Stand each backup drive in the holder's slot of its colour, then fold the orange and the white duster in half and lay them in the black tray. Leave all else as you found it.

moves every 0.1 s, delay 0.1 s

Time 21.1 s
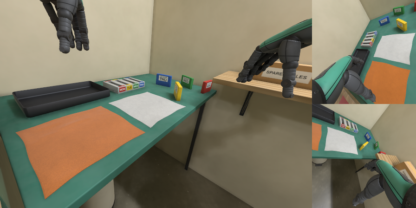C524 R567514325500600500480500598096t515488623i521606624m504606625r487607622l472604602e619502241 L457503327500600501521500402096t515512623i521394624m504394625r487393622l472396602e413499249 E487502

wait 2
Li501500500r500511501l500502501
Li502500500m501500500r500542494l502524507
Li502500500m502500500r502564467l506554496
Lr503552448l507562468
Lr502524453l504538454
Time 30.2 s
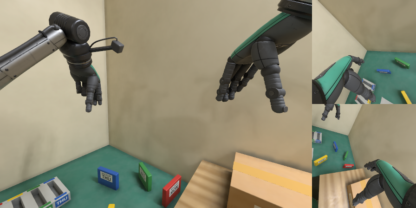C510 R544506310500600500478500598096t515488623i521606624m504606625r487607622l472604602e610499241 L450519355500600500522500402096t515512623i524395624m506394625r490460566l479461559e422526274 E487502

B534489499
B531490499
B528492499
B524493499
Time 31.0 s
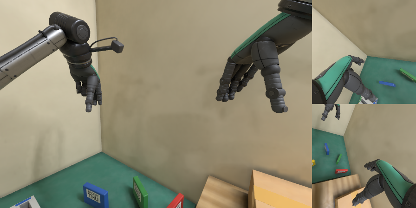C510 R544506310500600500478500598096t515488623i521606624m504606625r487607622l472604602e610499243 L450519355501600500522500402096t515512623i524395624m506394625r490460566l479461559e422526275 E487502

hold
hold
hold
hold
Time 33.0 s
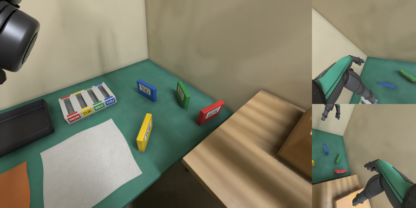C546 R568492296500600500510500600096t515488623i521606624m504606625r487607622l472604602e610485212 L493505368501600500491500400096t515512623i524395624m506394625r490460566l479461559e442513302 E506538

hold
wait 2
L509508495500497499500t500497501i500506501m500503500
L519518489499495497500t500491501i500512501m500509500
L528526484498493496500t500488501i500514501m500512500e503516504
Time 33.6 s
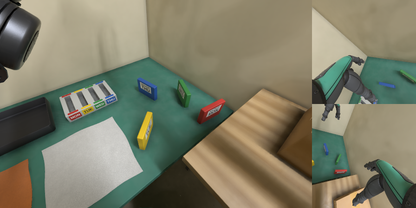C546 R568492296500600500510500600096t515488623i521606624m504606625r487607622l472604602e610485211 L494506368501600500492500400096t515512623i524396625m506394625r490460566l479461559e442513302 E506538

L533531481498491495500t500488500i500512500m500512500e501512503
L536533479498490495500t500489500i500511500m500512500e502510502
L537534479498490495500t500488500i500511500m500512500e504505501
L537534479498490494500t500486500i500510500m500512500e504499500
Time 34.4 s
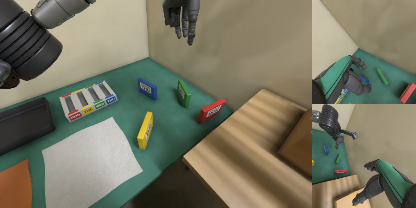C546 R568492296500600500510500600096t515488623i521606624m504606625r487607622l472604602e610485212 L525534351516599498520495402052t515487624i524422626m506419625r490460566l479461559e446517303 E506538

L537534480498490494500t500499500i500501500m500502500r500501500l500500501
L536533479498490494500t500494500i500503500m500504500r500501500l500501500
L536535479498490495500t500501500i500498500m500501500r500500501l500500501
L534537480498490495500e527511497
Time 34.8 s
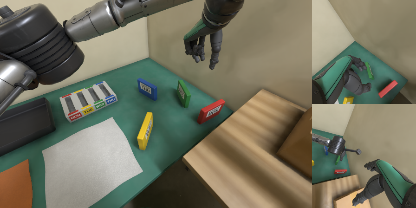C546 R568492296500600500510500600096t515488623i521606624m504606625r487607622l472604602e610485212 L541549342525597498533490406045t515483624i524424625m506423625r490460566l479461560e456521303 E506538

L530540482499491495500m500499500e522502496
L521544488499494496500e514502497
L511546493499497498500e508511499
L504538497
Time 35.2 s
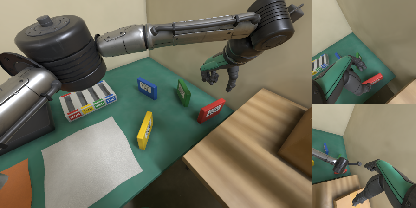C546 R568491296500600500510500600096t515488623i521606624m504606625r487607622l472604602e610485211 L554566335531595500544485412046t515484624i523423625m506423625r490460566l478461560e465524302 E506538

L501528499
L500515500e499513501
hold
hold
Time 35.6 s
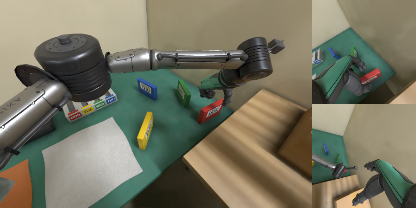C546 R568492296500600500510500600096t515488623i521606624m504606625r487607622l472604602e610485211 L555579334532595499545485412046t515484624i523423625m506423625r490460567l478461560e467530302 E506538

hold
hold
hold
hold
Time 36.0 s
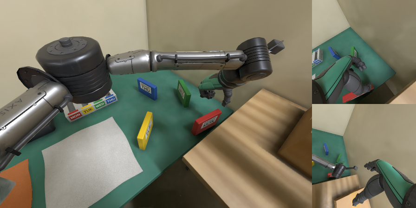C546 R568491296500600500510500600096t515488623i521606624m504606625r487607622l472604602e610485212 L555579334532595499545484412046t515484624i523423625m506423625r490460567l478461560e467531302 E506538

L495500492499500501500
L489501484497501501500
L484502477495502502500
L482504473494502503500t500497500i500502500m500502500
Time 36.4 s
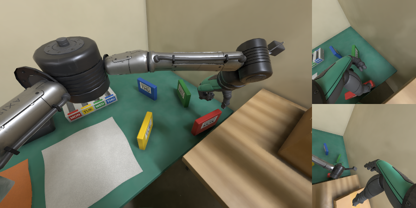C546 R568492296500600500510500600096t515488623i521606624m504606625r487607622l472604602e610485211 L553580331531595498545483412046t515484624i523423625m506423625r490460567l478461560e464531303 E506538

L486507478495502502500t500495500i500504500m500505500
L491512486i500504500
L496516494498501501500t500496500i500504500m500505500
L499517498t500497500i500504500m500505500e500505500
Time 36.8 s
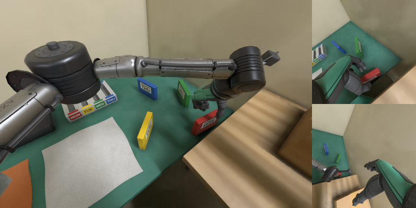C546 R568491296500600500510500600096t515488623i521606624m504606625r487607622l472604602e610485212 L547583322528595491543479412039t515480624i523426625m506427625r490460567l478461560e459533304 E506538

L501517500t500497500i500504500m500505500e501504500
L500514500t500497500i500504500m500505500
L500508500t500497500i500504500m500505500
L500502500t500497500i500504500m500505500
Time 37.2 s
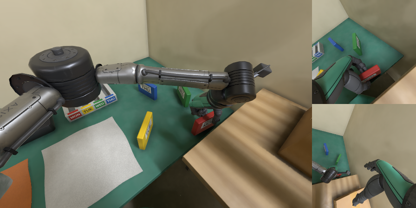C546 R568491296500600500510500600096t515488623i521606624m504606625r487607622l472604602e610485211 L547590321527596489542478412030t515477624i523431625m506432625r490460567l478461560e459536304 E506538

Lt499497500i500504500m501500500
L500500499t499496500i500504500m500498500
Lt500496500i500504500m500498500
Lt500496500i500499500
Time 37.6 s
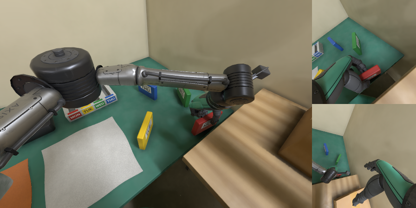C546 R568491296500600500510500600096t515488623i521606624m504606625r487607622l472604602e610485211 L547591321528596490542478412023t515473624i523436625m507434625r490460567l478461560e459536304 E506538

Lt501500500i501500500
Lt501494499i500504499m500503499r500500499l500500499
Lt501488497i499508498m500506498r500500497l501500497
Lt501484495i498509497m500508497
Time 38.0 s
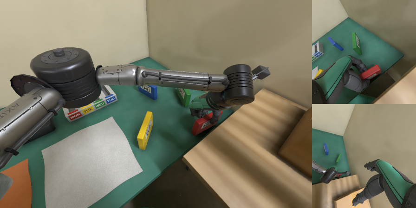C546 R568491296500600500510500600096t515488623i521606624m504606625r487607622l472604602e610485211 L547591321528596490542478412021t515471624i524436625m506434625r490460566l478461560e459536304 E506538

L500498500r500500497l501499497
L500491500t501485495i499510497m499507497r500500497l501500497
L500480500r500500497
L500468500t502486496r500500497l500500498
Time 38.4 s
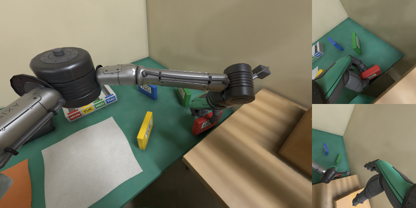C546 R568491296500600500510500600096t515488623i521606624m504606625r487607622l472604602e610485211 L547589321527596490542478412017t515468624i524436625m506436625r490460563l479460556e459536304 E506538

L499459500r500500497l500500498
L497456501e498478499
L493458501501502500500r500499497l500499498
L480466503502506500500
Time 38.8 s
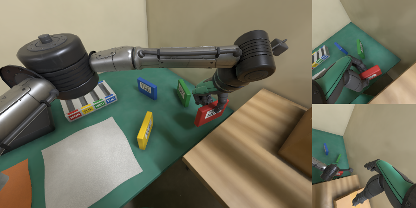C546 R568491296500600500510500600096t515488623i521606624m504606625r487607622l472604602e610485211 L546574321528596490542478412017t515468624i524437625m506436625r490460559l479461554e459529304 E506538

L465476506502510501500
L454486508502513501500r500499499l500499499
L449494509502514500500e441501497
L448498509502514500500e439503492
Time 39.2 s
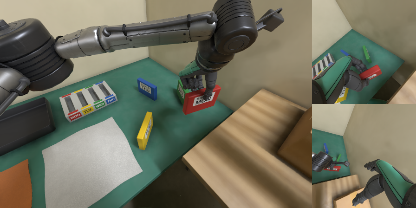C546 R568492296500600500510500600096t515488623i521606624m504606625r487607622l472604602e610485211 L533563324525596489530482407017t515468624i524437625m506436624r490459557l478459552e444525305 E506538

L448499509503515501500m500507498r499499499l500499499e439504486
L449499508503515501500
L449498508503515501500
L448499509502514501500
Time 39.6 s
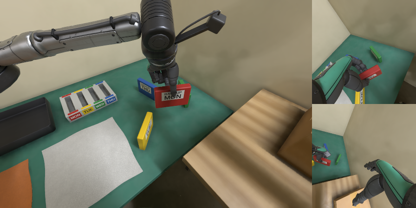C546 R568492296500600500510500600096t515488623i521606624m504606625r487607622l472604602e610485211 L510563328523597488509486401017t515468624i524437625m506436625r490458556l478458551e418527299 E506538

L448498509502514501500
L448499508502515500500
L448498509503515500500
L449498509503515501500e464502460
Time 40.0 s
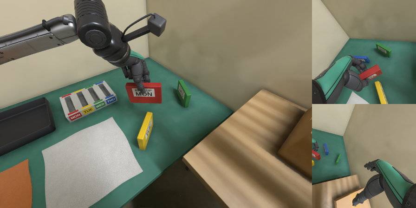C546 R568492296500600500510500600096t515488623i521606624m504606625r487607622l472604602e610485211 L488563331519597487488490401017t515468624i524437625m506436625r490458556l478458551e396531285 E506538

L449498508503515501500e469501460
L449498509503515501500e475500462
L448499509503515501500e481502466
L448498509503515500500e485501469
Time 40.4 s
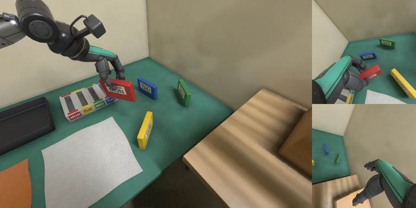C546 R568491296500600500510500600096t515488623i521606624m504606625r487607622l472604602e610485211 L465562335515598488466494406017t515469624i524437625m506436625r490458556l478458551e383532268 E506538

L448499509502515500500
L449497509503515501500
L449499508503515501500
L449498508503515501500
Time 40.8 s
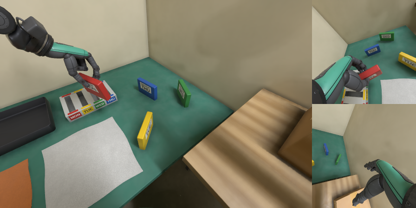C546 R568491296500600500510500600096t515488623i521606624m504606625r487607622l472604602e610485211 L443562339512599489447497415017t515469624i524437625m506436625r490458556l478458551e377533256 E506538

L449498509503515501500
L449498509503515501500
L449500509503514501500
L455506508503513501500t503486496m500508497r500499500
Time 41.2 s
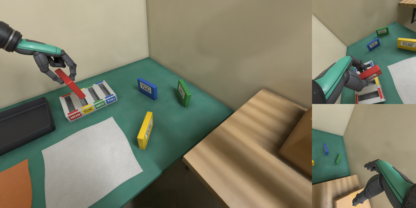C546 R568491296500600500510500600096t515488623i521606624m504606625r487607622l472604602e610485211 L417561343509599491428501431017t515469624i524437625m506436625r490458556l478458551e376533254 E506538

L464512506502511500500
L478521503501507500500
L490527501501503501500
L497527500
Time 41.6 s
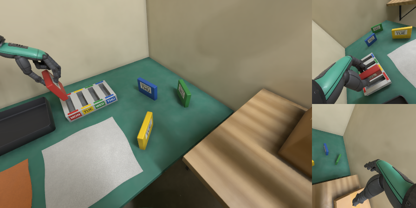C546 R568491296500600500510500600096t515488623i521606624m504606625r487607622l472604602e610485211 L405567345508599493419502441017t516469624i524437625m507437625r490457556l478458551e377534256 E506538

L500521499
L501511499
hold
hold
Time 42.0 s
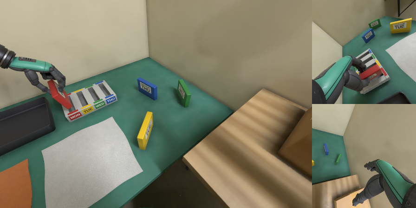C546 R568491296500600500510500600096t515488623i521606624m504606625r487607622l472604602e610485211 L404576345507599493419502441017t516469624i524437625m507437625r490457556l478458551e377535255 E506538

hold
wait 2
L500498500
hold
hold
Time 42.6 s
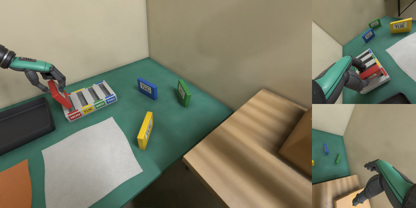C546 R568491296500600500510500600096t515488623i521606624m504606625r487607622l472604602e610485211 L404576345507600493419502441017t516469624i524437625m507437625r490457556l478458551e377535255 E506538

hold
L499498500504500500500
L498499499508500499500
L498503499
L500508499502500500500
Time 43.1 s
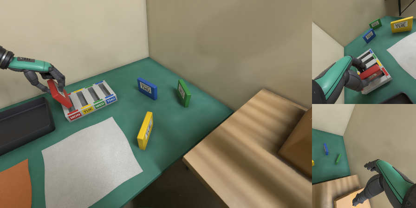C546 R568491296500600500510500600096t515488623i521606624m504606625r487607622l472604602e610485211 L403576346508600499419506441017t516469624i524437625m507437625r490457556l478458551e376535252 E506538

L500508500
L500505500
L500503498
L500502496
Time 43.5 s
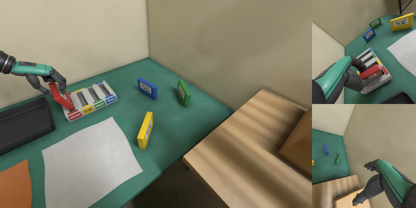C546 R568491296500600500510500600096t515488623i521606624m504606625r487607622l472604602e610485211 L403579346508600501419506442017t516469624i524437625m507437625r490457556l478458551e376535251 E506538

L501501497499500501500
L502501499498500502500
L505501502496500506500
L507502504494500509500
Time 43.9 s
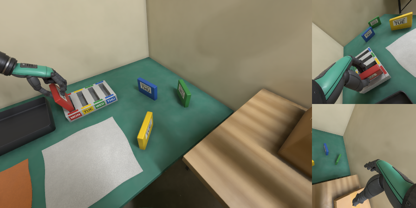C546 R568491296500600500510500600096t515488623i521606624m504606625r487607622l472604602e610485212 L403581345506600499419504441017t516469624i524437625m507437625r490457556l478458551e376535251 E506538

L508504506492500509500e506499520
L507506507491500508500e509501525
L503508507491500505500e509503522
L500512506492500501500
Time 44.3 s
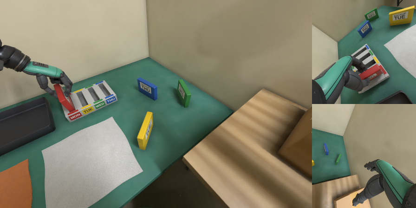C546 R568492296500600500510500600096t515488623i521606624m504606625r487607622l472604602e610485211 L406583347494599488419488442017t516469624i524437625m507437625r490457556l478458551e378536259 E506538

L499512505495500499500
L499511503497500498500
L499507501
hold
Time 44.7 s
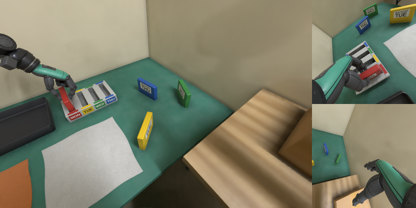C546 R568492296500600500510500600096t515488623i521606624m504606625r487607622l472604602e610485211 L406588349494598479419483443017t516469624i524437625m507437625r490457556l478458551e381537265 E506538

L500499499500500500500
hold
Lt501489497i499507498m499505497
Lt500496499i499502499m500502499
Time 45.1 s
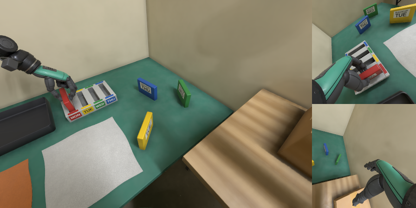C546 R568492296500600500510500600096t515488623i521606624m504606625r487607622l472604602e610485211 L405589349495598479419483443017t516469624i524437625m506437625r490457556l478458551e381538265 E506538

L500498500t500501500i500499500m500499500
Lt500501500i500499500m500499500
L499498500t500502500i500498500m500498500
L499498499t500502500i500498500m500498500
L499496499t500504500i500497500m500497500
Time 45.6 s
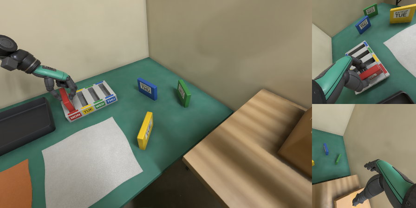C546 R568492296500600500510500600096t515488623i521606624m504606625r487607622l472604602e610485211 L405588349495598479419483443021t516471624i524435625m506435625r490457556l478458551e381538265 E506538

L499487499t500503500
L500476499i500498500m500498500r500501502l500501501
L505468498500501500500t500507500i500493500m500493500r500500504l500501502
L511466495500503499500t500509500i500491500m500491500r500501504l501502506
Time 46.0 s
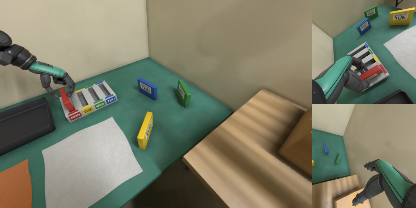C546 R568492296500600500510500600096t515488623i521606624m504606625r487607622l472604602e610485211 L405583348495598479419483443027t515474624i524432625m506432625r490458556l478458551e381537265 E506538

L525476489500508499500r500502507l501501503
L539489484500511498500l501502505
L547497481500513497500r500501505l501501504
L548499480501514497500t500501500r500500502l501501503e500497501
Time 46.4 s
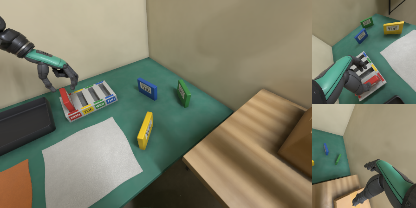C546 R568492296500600500510500600096t515488623i521606624m504606625r487607622l472604602e610485212 L415573344494598480414485452044t515483624i524423625m507423625r490460564l478460556e381535265 E506538

L548501479501514497500i499500500r500500501l500500502
L548501479501513497500
L549501479500514496500
L549500480500514496500
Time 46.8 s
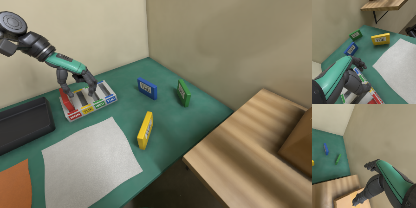C546 R568491296500600500510500600096t515488623i521606624m504606625r487607622l472604602e610485211 L436573335494598483405489470045t515483624i524423625m507423625r490460566l479461559e381535265 E506538

L548500480501514497500
L548501480501514497500
L548501480501513497500
L548500480501513496500e514501520
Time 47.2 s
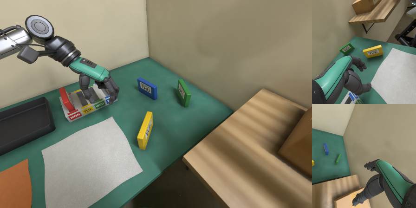C546 R568491296500600500510500600096t515488623i521606624m504606625r487607622l472604602e610485211 L457573327494599485401493491045t515483624i523423625m507423625r490460566l478461560e384536271 E506538

L548500480501514496500
L548501480501514497500
L546503481501513497500
L542505482500512497500
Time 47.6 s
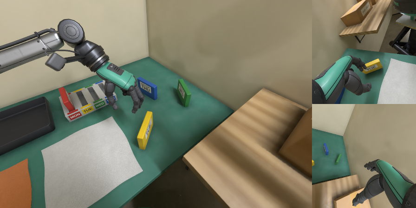C546 R568491296500600500510500600096t515488623i521606624m504606625r487607622l472604602e610485211 L478573318496599487401497512045t515483624i523423625m507423625r490460566l478461560e392537281 E506538

L529510487500508498500
L514514494500504499500
L504510498
hold
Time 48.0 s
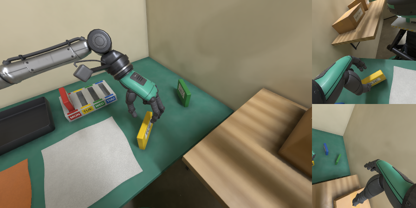C546 R568491296500600500510500600096t515488623i521606624m504606625r487607622l472604602e610485211 L491578313497599488403499524045t515483624i523423625m507423625r490460566l478461560e398540287 E506538

L500500500
hold
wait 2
L499500500
hold
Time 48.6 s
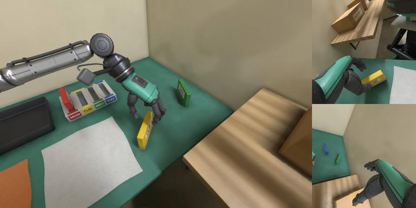C546 R568491296500600500510500600096t515488623i521606624m504606625r487607622l472604602e610485211 L492579313497599488403500524045t515483624i523423625m507423625r490460566l478461560e399541287 E506538

L499500500
hold
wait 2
L500507501t500495500i500505500m500505500e499499499
L500515501
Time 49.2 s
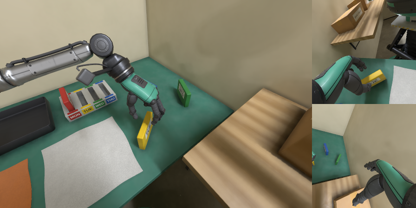C546 R568491296500600500510500600096t515488623i521606624m504606625r487607622l472604602e610485211 L491579313497599488403500524045t515483624i523423625m507423625r490460566l478461560e399541287 E506538

L500519501i500505500
L499519501t500496500i500505500m500505500
L499517501i500505500
L500515501t500497500i500505500m500505500
